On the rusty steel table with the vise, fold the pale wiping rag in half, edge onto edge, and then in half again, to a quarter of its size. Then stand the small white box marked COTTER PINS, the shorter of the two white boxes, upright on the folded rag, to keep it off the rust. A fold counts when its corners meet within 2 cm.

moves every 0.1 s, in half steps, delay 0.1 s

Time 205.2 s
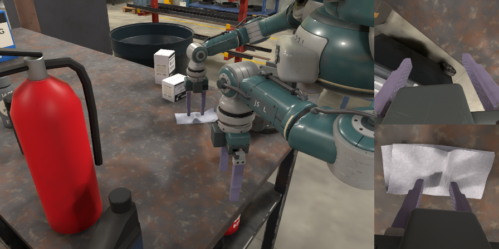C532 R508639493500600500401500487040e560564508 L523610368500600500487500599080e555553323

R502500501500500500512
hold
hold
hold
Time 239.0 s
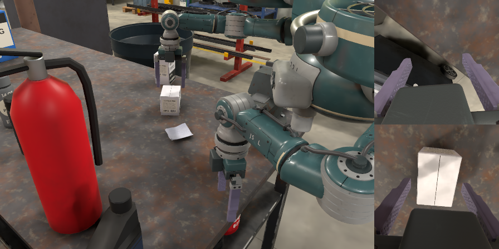C532 R485615504499600500400499503080e541558500 L523625368500600500487500599080e555568323

hold
hold
R500506500
R500514500
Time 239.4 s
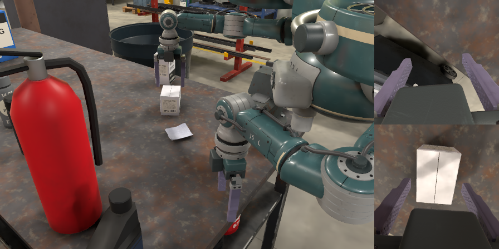C532 R485615505500600500400500504080e540558499 L523625368500600500487500599080e555568323

R500526500
R500534500
R500540500
R500542500
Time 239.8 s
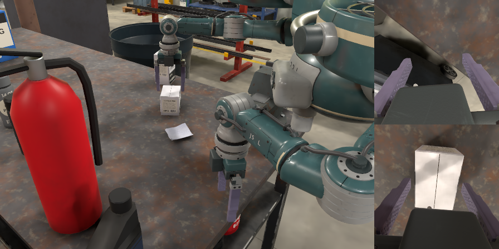C532 R485621505500600500400500504080e540561499 L523625368500600500487500599080e555568323

R500544500
R500542500
R500536500
R500526500
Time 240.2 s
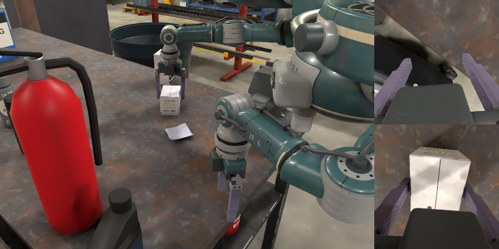C532 R485628505500600500400500504080e540564498 L523625368500600500487500599080e555568323

R499514502
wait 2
R500500500500500500495
hold
R500500500500500500495
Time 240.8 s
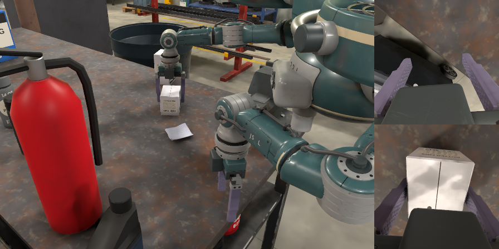C532 R485631505500600500400500504080e540565497 L523625368500600500487500599080e555568323

hold
R500500500500500500495
hold
R500500500500500500495
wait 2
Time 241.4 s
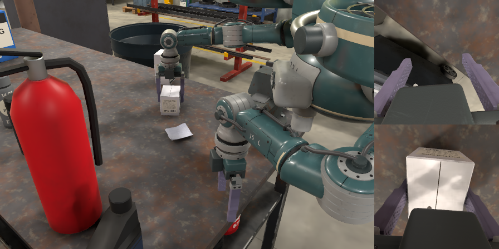C532 R485631505500600500400500504075e540565497 L523625368500600500487500599080e555568323

R500500500500500500495
hold
R500500500500500500495
R500500500500500500504
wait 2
R500490500
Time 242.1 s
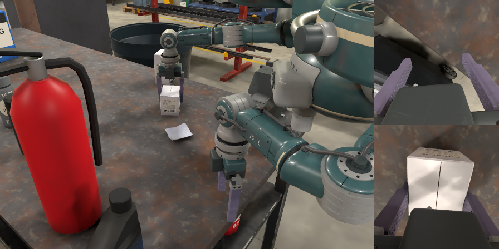C532 R485631505500600500400500504069e540565497 L523625368500600500487500599080e555568323

R501476498
R501458496
R502448489500496500500
R506452466500490500500
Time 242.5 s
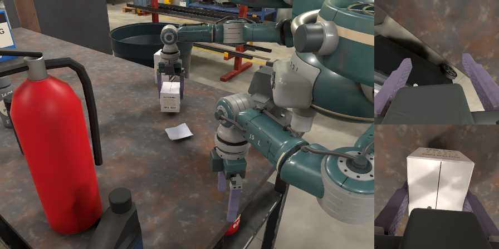C532 R485626504500600500400500504069e540564498 L523625368500600500487500599080e555568323

R511464441500484500500
R515478421498478499500e509492511
R517486415498476499500
R517492412498476499500
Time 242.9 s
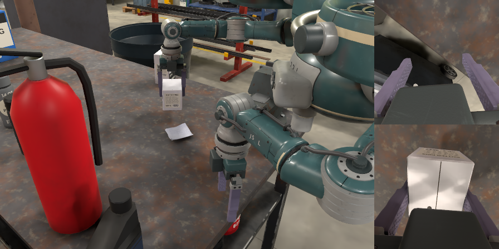C532 R487620493500600500400500492069e542561501 L523625368500600500487500599080e555568323

R517498412498478499500
R516504414498478499500
R516506414500476500500
R517508415500476500500
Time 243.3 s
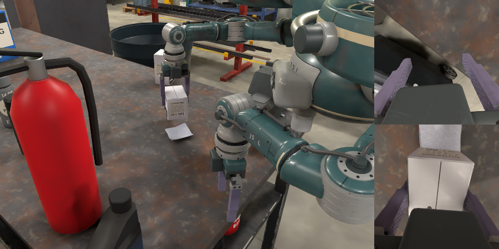C532 R490620476500600500403500477069e541562500 L523625368500600500487500599080e555568323

R516512419500478500500
R512518437498482499500
R507522458498488499500
R504524480
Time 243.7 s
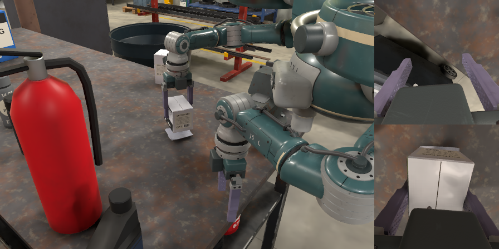C532 R493623462500600501407500464069e538565495 L523625368500600500487500599080e555568323

R502524494
R500524500
R499522502
R500518500
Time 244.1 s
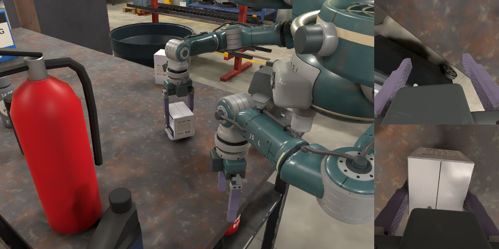C532 R494628460501600500407501463069e538567494 L523625368500600500487500599080e555568323

R500512500
R500506500
hold
hold
R500502500500500500511
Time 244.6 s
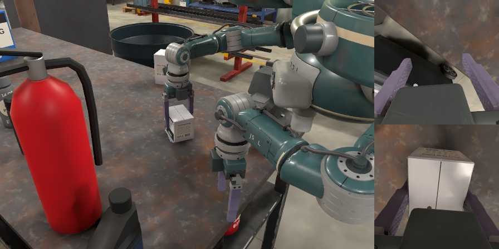C532 R494630460500600500407500463069e538568494 L523625368500600500487500599080e555568323

hold
hold
hold
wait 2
R500484500
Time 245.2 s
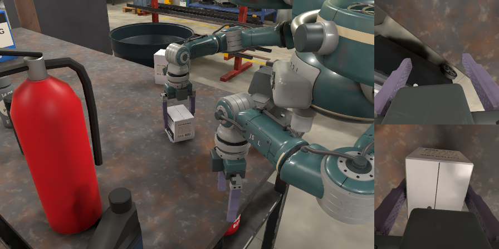C532 R494630460500600500407500463080e538568494 L523625368500600500487500599080e555568323

R500456500
R498430506
R494422513
R487426534
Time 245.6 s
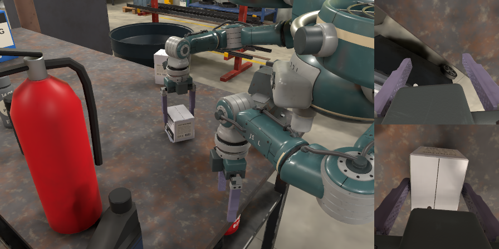C532 R493623461500600500407500463080e538565494 L523625368500600500487500599080e555568323

R476438559500500500500
R469446579
R464450588e505466510
R473460572
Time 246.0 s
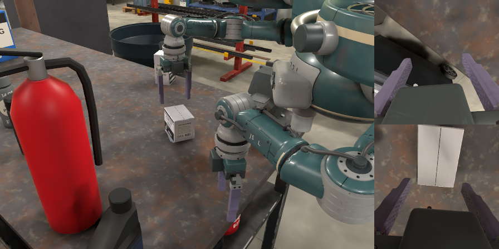C532 R489609472500600500407500463080e538558497 L523625368500600500487500599080e555568323

R485478539
hold
hold
hold
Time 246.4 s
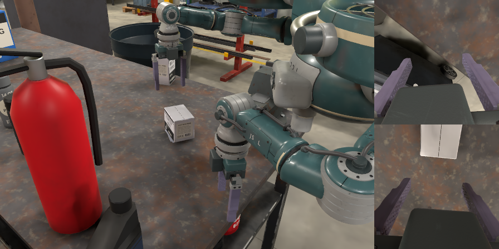C532 R486605480500600500407500463080e538556497 L523625368500600500487500599080e555568323

R500500500
hold
hold
hold
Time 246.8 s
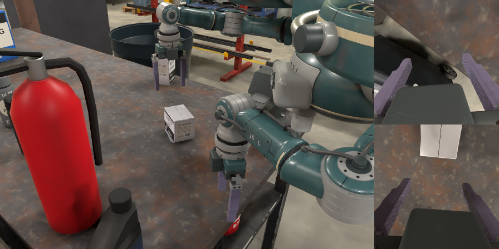C532 R486605480500600500407500463080e538556497 L523625368500600500487500599080e555568323

hold
hold
hold
hold
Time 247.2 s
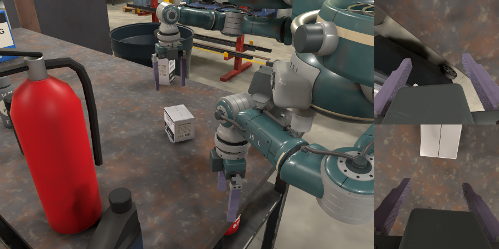C532 R486605480500600500407500463080e538556497 L523625368500600500487500599080e555568323

done
